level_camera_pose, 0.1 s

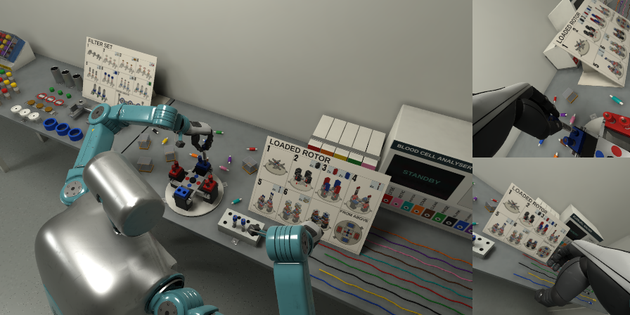R 160 780 401, 0 100 0, 71 0 71, 51, tips 15 14 124, 21 79 125, 4 80 125. L -118 894 870, 5 100 3, -83 6 -55, 7, tips 16 -34 124, 22 -55 125, 4 -57 126. Base. Camera 1092, 0 74 68, 100 0 0
R540695350500600500571500571051t500500500i500500500m500500500 L470723467505600503417506445007t500500500i500500500m500500500 B500500500

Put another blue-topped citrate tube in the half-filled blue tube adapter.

L470725467505600503417506445000t499490497i499505498m501506498
